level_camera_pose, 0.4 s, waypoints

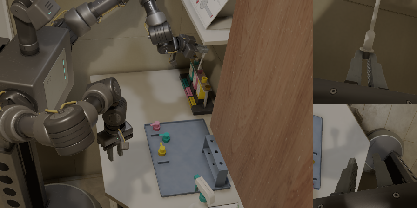R -76 1052 897, 0 100 0, -79 0 -61, 28. L 271 981 1458, 87 34 36, -35 -8 93, 11. Base. Camera 1327, 4 67 74, 100 -6 0
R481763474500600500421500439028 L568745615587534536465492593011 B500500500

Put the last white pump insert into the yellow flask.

L574757620591521537463499593007
